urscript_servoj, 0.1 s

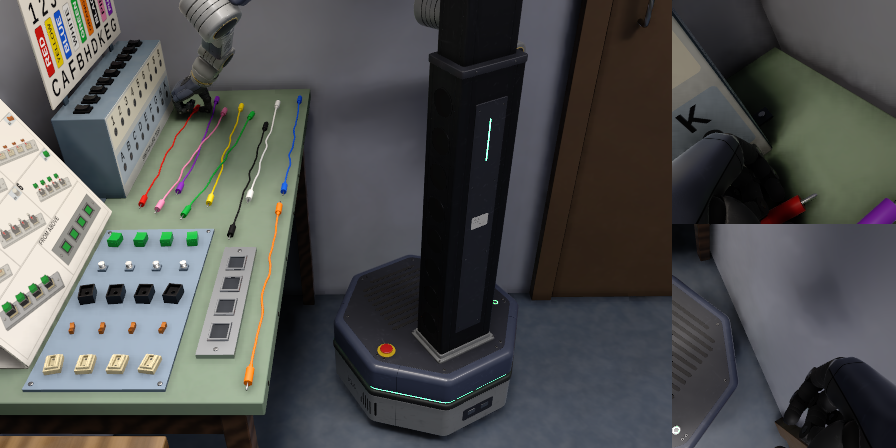R joints 73 -40 3 93 11 -52 -83, 72 -241 694, -50 0 -86, 86 0 -50, 9, tips 18 30 107, 18 65 108, 6 43 74, -10 40 66, -21 39 60. L joints 76 55 -120 69 11 -35 104, 484 431 776, 17 -16 -97, -66 -75 1, 9, tips 18 -30 107, 18 -64 108, 6 -44 74, -10 -40 66, -21 -39 60. Torso joints 692. Base. Camera -1093 826 1531, 73 -37 -58, -47 -88 -4
servoj([1.2822, -0.6944, 0.0586, 1.6198, 0.1958, -0.9077, -1.4465]) # right
rq_move(231) # right
set_thumb([0.018, 0.030, 0.107]) # right
set_index([0.018, 0.065, 0.108]) # right
set_middle([0.006, 0.043, 0.074]) # right
set_ring([-0.010, 0.040, 0.066]) # right
set_little([-0.021, 0.039, 0.060]) # right
servoj([1.3194, 0.9532, -2.1009, 1.1960, 0.1859, -0.6031, 1.8113]) # left
rq_move(231) # left
set_thumb([0.018, -0.030, 0.107]) # left
set_index([0.018, -0.064, 0.108]) # left
set_middle([0.006, -0.044, 0.074]) # left
set_ring([-0.010, -0.040, 0.066]) # left
set_little([-0.021, -0.039, 0.060]) # left
set_torso([0.692])
set_base([0.000, 0.000, 0.0000])

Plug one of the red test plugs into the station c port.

rq_move(230) # right
set_thumb([0.017, 0.029, 0.106]) # right
set_little([-0.021, 0.039, 0.059]) # right
servoj([1.3188, 0.9518, -2.1008, 1.1936, 0.1853, -0.6018, 1.8116]) # left
rq_move(248) # left
set_thumb([0.017, -0.034, 0.107]) # left
set_index([0.019, -0.059, 0.108]) # left
set_ring([-0.010, -0.040, 0.067]) # left
set_little([-0.022, -0.039, 0.060]) # left
set_base([0.000, 0.000, -0.0001])
